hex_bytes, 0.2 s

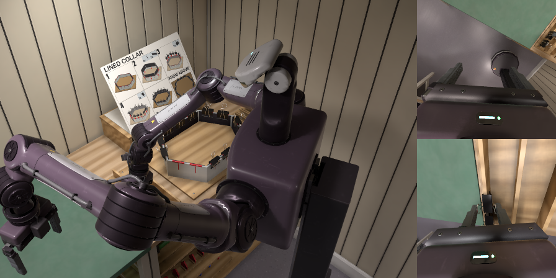R -273 1235 1041, -19 96 -20, 67 28 69, 42. L -386 846 576, 0 100 0, 41 0 91, 110. Base. Camera 1313, 0 67 75, 100 0 0

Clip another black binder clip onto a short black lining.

8007F37E0800800800CA7800800800800800800000800800800
